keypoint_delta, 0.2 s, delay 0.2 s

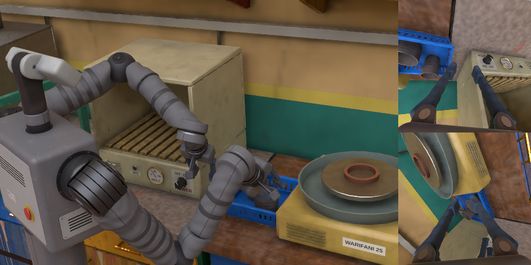R 146 916 1509, 45 69 57, -58 71 -40, 28. L -62 956 1711, 7 85 53, -91 -17 38, 42. Camera 1112, -3 43 90, 100 8 0

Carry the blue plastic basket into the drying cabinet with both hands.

R497550572454540495464526469 L540553490500489513502489518
